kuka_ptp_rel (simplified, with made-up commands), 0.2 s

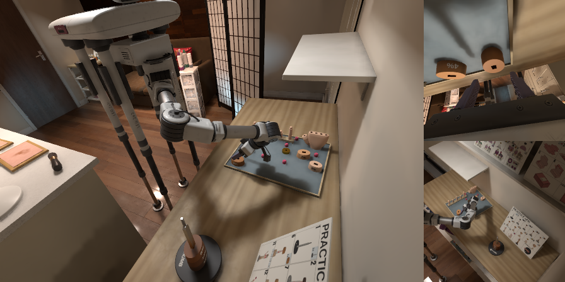R joints 39 86 -110 95 -63 98 50, 598 55 70, -68 -5 -73, 7 -100 0, 67. Torso joints 665. Base. Camera 1012 -512 680, -57 56 -60, 76 63 -14

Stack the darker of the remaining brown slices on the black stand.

PTP_REL {A1 -0.18, A2 -0.78, A3 -0.78, A4 -1.03, A5 -0.83, A6 -0.38, A7 -0.87}
